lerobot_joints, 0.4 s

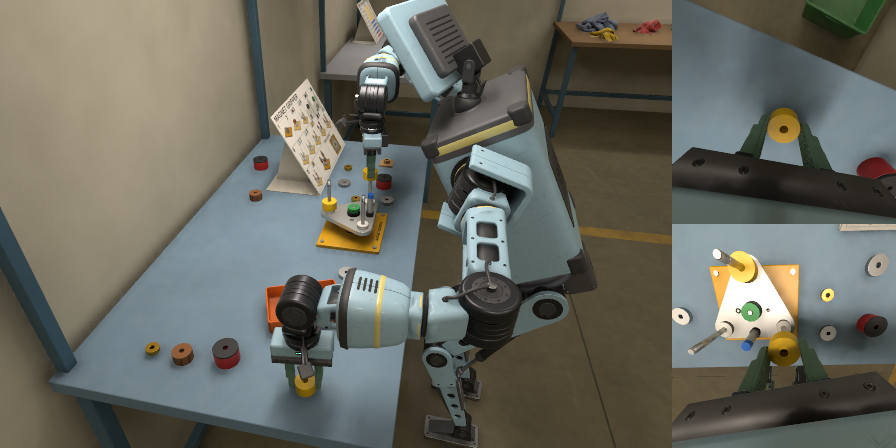R joints 148 9 -96 108 117 -81 78, 363 32 176, 0 -1 -100, 30 -95 1, 40. L joints 136 103 -108 95 -94 89 -84, 332 650 25, 0 0 -100, 98 22 1, 41. Torso joints 372. Base. Camera 91 1171 774, 26 -79 -56, -95 -31 -1
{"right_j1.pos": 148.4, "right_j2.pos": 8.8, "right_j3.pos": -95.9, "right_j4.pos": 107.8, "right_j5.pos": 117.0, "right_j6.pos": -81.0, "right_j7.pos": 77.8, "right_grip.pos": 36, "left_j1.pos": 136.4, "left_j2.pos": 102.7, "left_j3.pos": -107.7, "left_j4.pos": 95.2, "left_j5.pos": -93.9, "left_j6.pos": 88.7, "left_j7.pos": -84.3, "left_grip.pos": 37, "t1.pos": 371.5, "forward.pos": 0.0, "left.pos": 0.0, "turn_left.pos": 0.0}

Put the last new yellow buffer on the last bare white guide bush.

{"right_j1.pos": 144.0, "right_j2.pos": 7.6, "right_j3.pos": -102.0, "right_j4.pos": 111.4, "right_j5.pos": 109.9, "right_j6.pos": -74.0, "right_j7.pos": 81.0, "right_grip.pos": 27, "left_j1.pos": 136.4, "left_j2.pos": 102.7, "left_j3.pos": -107.7, "left_j4.pos": 95.2, "left_j5.pos": -93.9, "left_j6.pos": 88.7, "left_j7.pos": -84.3, "left_grip.pos": 28, "t1.pos": 371.6, "forward.pos": 0.1, "left.pos": 0.1, "turn_left.pos": 0.0}
